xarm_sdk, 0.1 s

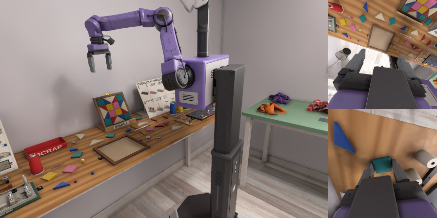R 458 -650 16, 0 0 -100, -98 -20 0, 55. L 450 364 450, 0 0 -100, 0 -100 0, 94. Base. Camera -441 1014 577, 57 -75 -33, -80 -59 -5
right.set_servo_cartesian([457.5, -650.5, 15.9, 179.8, 0.1, -78.2])
right.set_gripper_position(495)
left.set_servo_cartesian([449.7, 363.8, 450.1, -180.0, 0.0, 0.0])
left.set_gripper_position(850)
base.move(0.0, 0.0, 0.0)

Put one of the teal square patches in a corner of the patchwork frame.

right.set_servo_cartesian([457.9, -649.8, 15.8, 179.8, 0.1, -78.2])
right.set_gripper_position(398)
left.set_servo_cartesian([449.8, 363.9, 450.0, -180.0, 0.0, -0.1])
base.move(-0.1, 0.0, 0.0)
